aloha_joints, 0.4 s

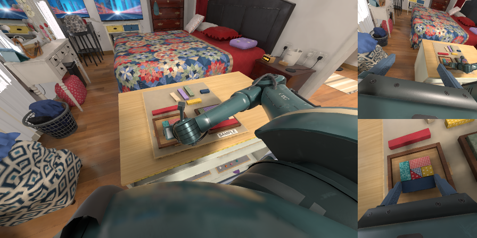R joints 74 52 -101 139 -155 92 104, 402 -194 842, 65 -14 -75, -21 -98 0, 83. L joints 32 77 62 142 -59 105 42, 223 295 1209, 85 -29 -45, -33 -94 -1, 110. Torso joints 329. Base. Head -30 46. Camera 99 -40 1258, 60 -35 -72, -50 -87 0
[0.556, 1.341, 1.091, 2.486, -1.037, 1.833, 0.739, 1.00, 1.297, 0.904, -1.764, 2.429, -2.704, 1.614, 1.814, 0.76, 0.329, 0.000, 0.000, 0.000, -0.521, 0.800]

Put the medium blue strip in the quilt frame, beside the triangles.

[0.556, 1.341, 1.091, 2.486, -1.037, 1.833, 0.739, 1.00, 1.291, 0.907, -1.767, 2.426, -2.714, 1.604, 1.816, 0.90, 0.329, 0.000, 0.000, 0.000, -0.520, 0.800]
